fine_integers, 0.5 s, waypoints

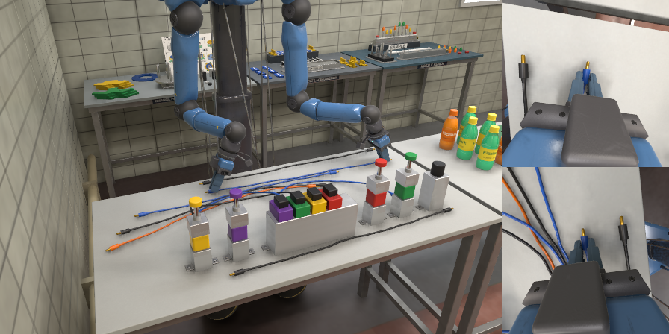R 329 -224 880, 6 -43 -90, -99 6 -9, 13. L 370 496 878, 3 42 -91, 100 -6 0, 12. Base. Camera 1565 -521 1629, -83 30 -47, 35 94 -2
32936,-22351,87971,19224,-20877,5245,1256,36956,49606,87801,-20441,-19319,-4536,1234,0,0,0

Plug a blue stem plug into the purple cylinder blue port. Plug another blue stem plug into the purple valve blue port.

35160,-22112,91971,21748,-18888,5859,22,39418,47621,92801,-21585,-18435,-5057,0,-5,-4,1
